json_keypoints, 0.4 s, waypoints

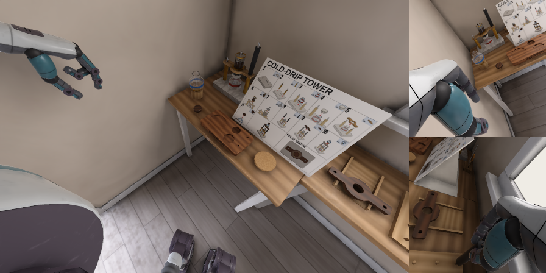R 555 -657 162, 0 1 -100, 79 62 1, 11, tips 21 41 153, 30 69 154, 5 75 154. L 420 479 293, 0 0 -100, -94 35 0, 22, tips 21 -29 154, 22 -87 155, 9 -55 93. Base. Camera 220 25 554, 52 19 -83, 35 -94 0
{"right": {"points": [554.9, -657.7, 282.2, 543.0, -666.7, 162.1, 567.6, -647.4, 162.3], "thumb": [21.2, 40.6, 152.8], "index": [29.6, 69.5, 154.2], "middle": [5.3, 75.2, 154.2]}, "left": {"points": [419.5, 478.5, 413.0, 400.2, 486.0, 293.0, 439.2, 471.5, 293.0], "thumb": [21.3, -28.8, 153.6], "index": [22.2, -87.0, 155.0], "middle": [9.0, -54.6, 93.0]}, "base": [0.0, 0.0, 0.000]}

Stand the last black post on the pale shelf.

{"right": {"points": [583.3, -611.1, 352.6, 575.8, -616.8, 232.5, 591.5, -604.3, 232.6], "thumb": [22.6, 55.7, 148.4], "index": [29.4, 61.9, 151.6], "middle": [5.9, 69.4, 151.6]}, "left": {"points": [419.1, 478.8, 412.7, 400.0, 486.2, 292.6, 438.7, 471.9, 292.7], "thumb": [22.6, -28.0, 153.5], "index": [23.6, -87.5, 155.0], "middle": [9.0, -54.7, 93.2]}, "base": [-0.1, -0.1, 0.000]}
